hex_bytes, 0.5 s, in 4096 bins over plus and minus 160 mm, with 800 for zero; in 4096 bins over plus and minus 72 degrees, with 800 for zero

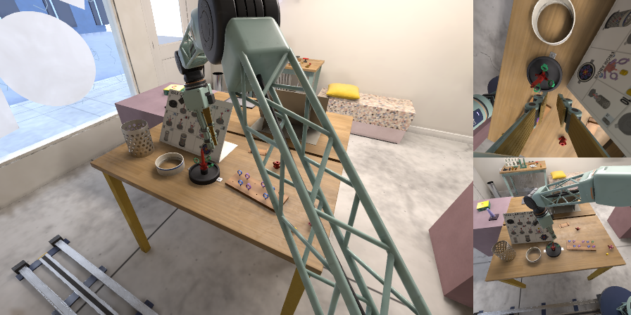R -112 501 795, 20 96 -17, 23 12 96, 27. Base. Camera 651, 0 59 80, 100 0 0

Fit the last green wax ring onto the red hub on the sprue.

13A71299582496D530D89800800800
